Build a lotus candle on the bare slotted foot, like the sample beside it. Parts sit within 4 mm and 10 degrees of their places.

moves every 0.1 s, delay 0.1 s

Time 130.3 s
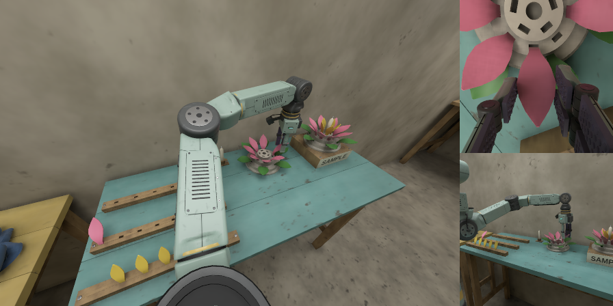C541 R558604384503600505506495600037e482549329

R499503500
R499505500501500500500
R499506500
R500505500
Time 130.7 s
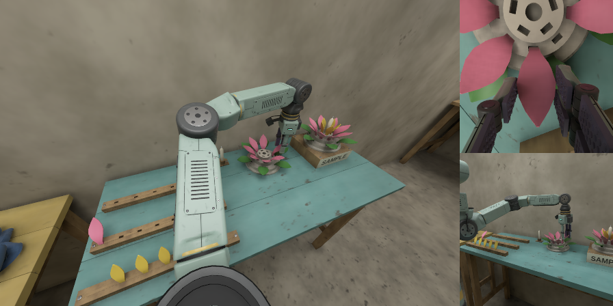C541 R558605384503600506506494600037e482549329

R500505500
hold
hold
hold
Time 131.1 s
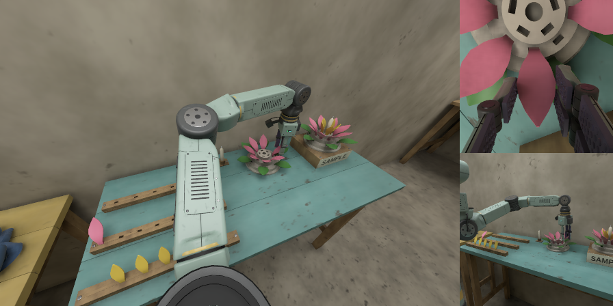C541 R557607384503600506506494600037e481550329

R500503500
R500505500
R500506500
R500504500
R500503500
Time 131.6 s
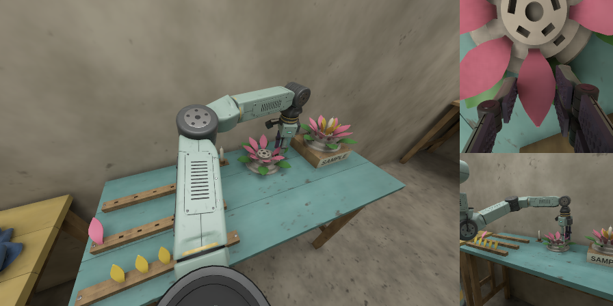C541 R558609384503600506506494600037e481551330

R500502500500500500503
hold
R500499500
R500495500
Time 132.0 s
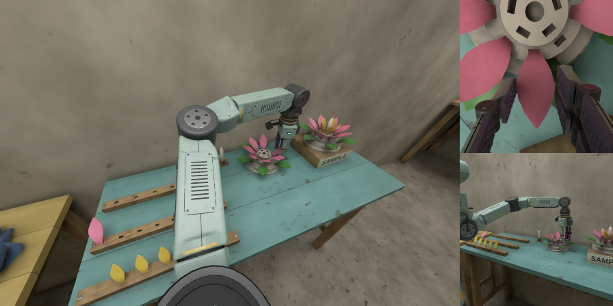C541 R557610384503600506506494600040e481551330

R500490500
R500482500
R499476499
R494478498500504500500
